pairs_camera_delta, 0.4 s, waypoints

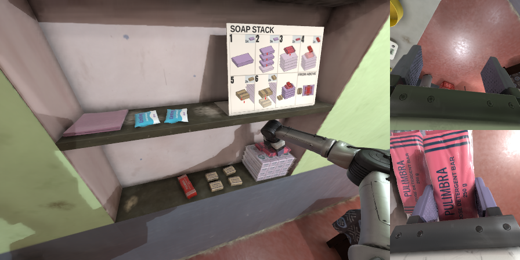R 456 109 738, 47 65 59, 29 52 -81, 56. L -506 317 75, 0 84 55, 74 -37 57, 94. Head -42 33. Camera 716, 0 -84 -54

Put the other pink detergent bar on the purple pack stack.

R: position x=+20 y=-7 z=+6 rotation rx=+0.2 ry=+3.6 rz=+2.1 grip=-13 | L: position x=+0 y=+0 z=+0
